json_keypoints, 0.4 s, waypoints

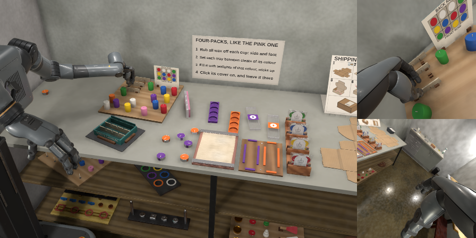R 495 -340 1317, 0 0 -100, 100 0 0, 96, tips 17 -13 122, 29 106 123, 6 107 125, -18 107 121. L 284 789 875, 0 -1 -100, -13 -99 1, 13, tips 16 -32 124, 25 -62 124, 6 -62 125, -13 -41 66. Base. Camera 935 -901 1883, -17 79 -58, 98 19 -3
{"right": {"points": [494.7, -339.9, 1437.2, 436.8, -339.9, 1317.2, 552.8, -340.0, 1317.2], "thumb": [16.8, -12.7, 121.9], "index": [29.1, 106.0, 123.5], "middle": [5.6, 107.0, 124.6], "ring": [-18.0, 106.8, 121.1]}, "left": {"points": [283.9, 789.9, 994.9, 282.1, 772.2, 875.1, 286.3, 805.4, 874.8], "thumb": [16.4, -31.9, 123.9], "index": [24.8, -61.7, 124.2], "middle": [5.6, -61.9, 124.7], "ring": [-13.1, -40.5, 66.5]}, "base": [0.0, 0.0, 0.000]}

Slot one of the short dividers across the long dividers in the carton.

{"right": {"points": [494.4, -340.6, 1437.0, 436.4, -340.6, 1317.0, 552.4, -340.7, 1317.0]}, "left": {"points": [282.4, 792.1, 971.9, 280.3, 775.5, 851.9, 284.3, 808.5, 851.9], "thumb": [16.5, -31.9, 124.0], "index": [24.5, -60.9, 124.2], "ring": [-13.1, -40.5, 66.6]}}
